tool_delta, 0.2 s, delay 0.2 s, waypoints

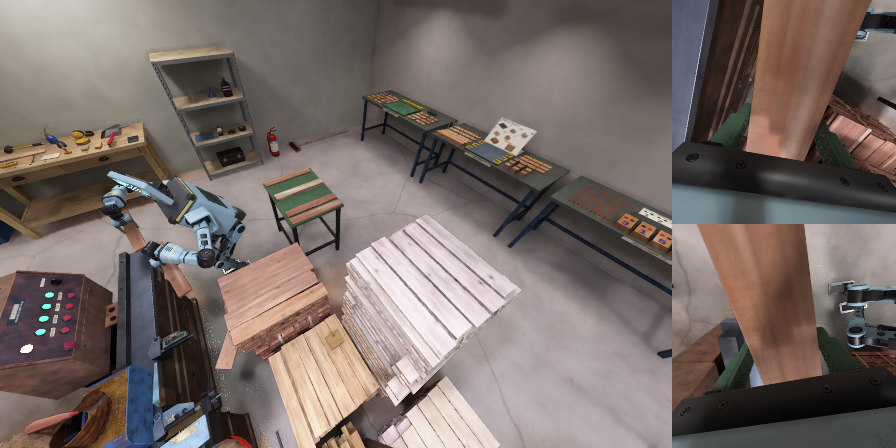R -1554 1313 1111, 0 100 1, 70 0 71, 76. L -1094 1311 781, -1 100 0, 71 0 71, 76. Base. Camera 1490, 1 74 67, 100 -1 0

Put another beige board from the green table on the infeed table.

R500500500500500500490 L500500499500500500490 B537527468
